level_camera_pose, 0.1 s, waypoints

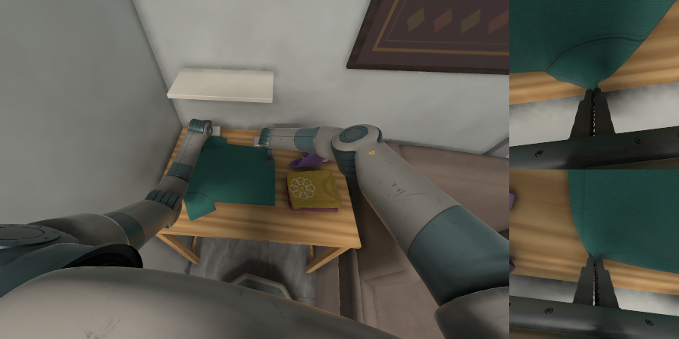R 65 730 663, 4 81 58, -100 0 7, 4. L -207 721 757, 5 72 70, -100 0 8, 3. Base. Head 14 54. Camera 762, 0 82 58, 100 0 0
R516683416504581558400500507004 L448680439505572570400500508003 B500500500 E500500

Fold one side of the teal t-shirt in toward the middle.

R517685416504582558400500507032 L448685440505573568400500508002 E505500
